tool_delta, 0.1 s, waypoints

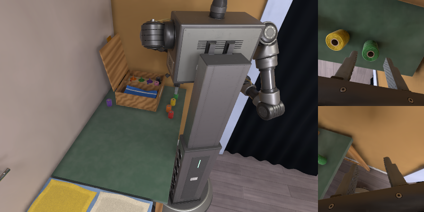R 453 781 1185, -24 72 66, 93 -2 36, 50. L 186 886 1215, 0 100 0, 21 0 98, 52. Base. Camera 969, 4 65 76, 100 -6 0

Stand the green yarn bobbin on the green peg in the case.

R500500500 L500500525500500499500 B500500500
